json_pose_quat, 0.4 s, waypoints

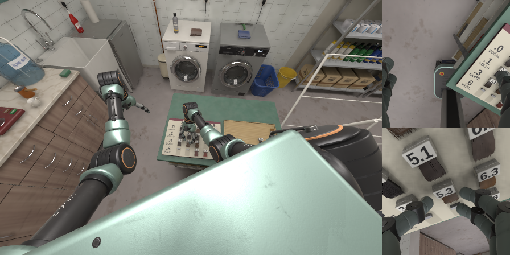R 443 -151 49, -37 23 -90, -75 -64 14, 31, tips 0 -25 146, 12 25 147, -12 21 146. L 615 92 251, 0 0 -100, 0 -100 0, 126, tips 0 75 145, 12 -74 147, -12 -74 147. Base. Head -24 60. Camera 116 -28 829, 45 -20 -87, -41 -91 0
{"right": {"position": [0.443, -0.151, 0.049], "rotation": [0.027, -0.879, 0.421, 0.222], "gripper": 0.031, "thumb": [0.000, -0.025, 0.146], "index": [0.012, 0.025, 0.147], "middle": [-0.012, 0.021, 0.146]}, "left": {"position": [0.615, 0.092, 0.251], "rotation": [0.000, -1.000, -0.001, 0.001], "gripper": 0.126, "thumb": [0.000, 0.075, 0.145], "index": [0.012, -0.074, 0.147], "middle": [-0.012, -0.074, 0.147]}, "base": [0.000, 0.000, 0.000], "head": [-0.419, 1.048]}

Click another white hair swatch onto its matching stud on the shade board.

{"right": {"position": [0.430, -0.167, 0.057], "rotation": [0.027, -0.879, 0.421, 0.223], "gripper": 0.033, "middle": [-0.012, 0.025, 0.147]}, "left": {"position": [0.615, 0.091, 0.251]}, "base": [0.000, -0.001, 0.000]}
